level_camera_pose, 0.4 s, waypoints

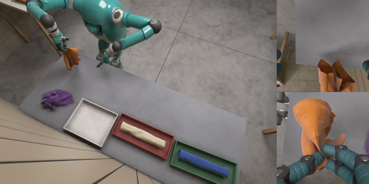R -513 832 718, -1 100 0, -11 0 -99, 0, tips 0 -7 143, 12 7 145, -12 6 145. L -287 974 737, -66 75 9, -18 -4 -98, 123, tips 0 71 146, 12 -70 147, -12 -69 147. Base. Camera 1116, 2 91 42, 100 -2 0
R372708430499600500489500401000t500500500i500500500m500500500 L428743434434575509482496402123t500500500i500500500m500500500 B500500500

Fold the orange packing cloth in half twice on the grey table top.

R372708430499600500489500401001t500510495i500491496m500493497 L426743431422562507483490402115t500495500i500504499m500504499
